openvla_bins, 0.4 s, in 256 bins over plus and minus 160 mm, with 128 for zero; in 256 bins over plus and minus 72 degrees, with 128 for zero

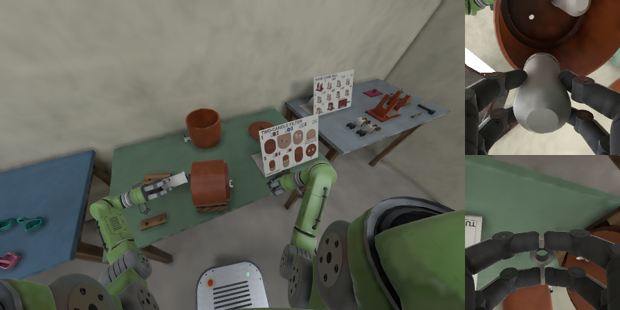R 189 145 751, -51 31 80, -66 45 -60, 0, tips 19 -7 130, 18 7 130, -18 7 130, -18 -8 130. L -282 126 687, 90 -35 27, -31 -5 95, 26, tips 18 21 145, 18 -21 145, -18 -22 145, -18 22 145. Base. Head -10 50. Camera 796, 0 -64 -77

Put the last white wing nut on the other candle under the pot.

111 117 126 131 113 131 0 128 128 128 128 128 128 128 128 128 128 128 128 130 131 131 140 125 132 22 128 128 128 128 128 128 128 128 128 128 128 128 128 128 128 128 128
